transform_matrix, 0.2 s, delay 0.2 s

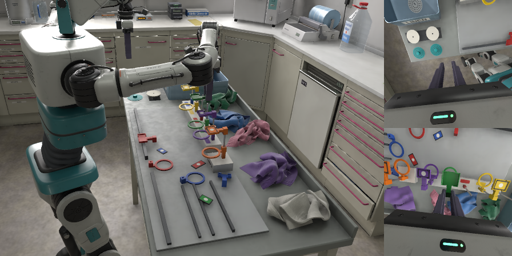R 541 -125 193, 2 -1 -100, 31 95 -1, 15. L 400 329 255, 0 0 -100, -31 -95 0, 24. Base. Camera -183 -1126 738, 48 73 -49, 85 -53 3
right matrix: -0.951 0.307 0.024 0.541 0.307 0.952 -0.015 -0.125 -0.027 -0.007 -1.000 0.193; gripper: 0.015
left matrix: 0.951 -0.310 0.002 0.400 -0.310 -0.951 0.002 0.329 0.001 -0.003 -1.000 0.255; gripper: 0.024
base: 0.000 0.000 0.000

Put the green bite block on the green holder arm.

right matrix: -0.949 0.314 0.019 0.542 0.314 0.949 -0.011 -0.126 -0.022 -0.005 -1.000 0.190; gripper: 0.000
